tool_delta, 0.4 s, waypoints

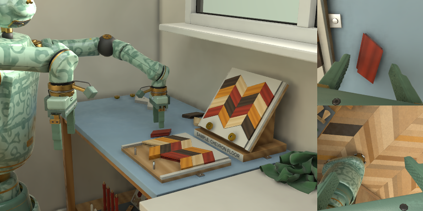R -253 413 1080, 0 100 0, -8 0 -100, 110. L 0 571 1663, 1 100 -1, -29 1 96, 66. Base. Camera 628, 0 29 96, 100 0 0

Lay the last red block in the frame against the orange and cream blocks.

R500500500 L489500543500500500500 B500500500
